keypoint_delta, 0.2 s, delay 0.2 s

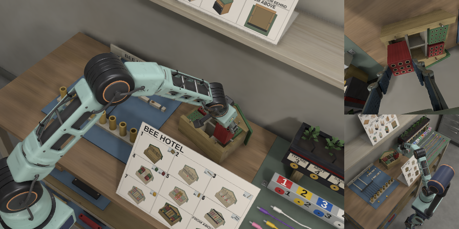R 290 1012 789, 35 87 35, -70 0 71, 55. Base. Camera 1201, 7 78 63, 100 -9 0

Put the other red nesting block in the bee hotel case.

R499506498491502509504501494 B500500500
